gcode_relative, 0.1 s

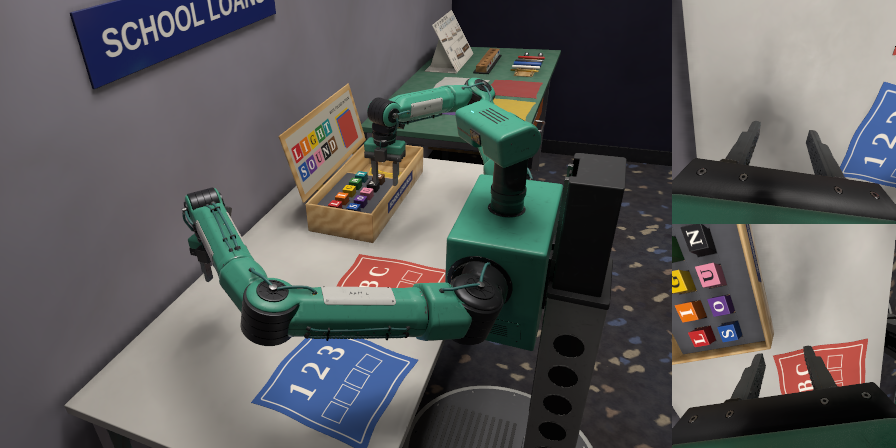R 439 -256 212, 0 0 -100, -100 -1 0, 50. L 683 262 154, 0 0 -100, -100 2 0, 60. Base. Camera -90 1126 961, 39 -76 -52, -91 -42 -7

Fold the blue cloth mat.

M100 (base) -5.4 11.7 -0.1
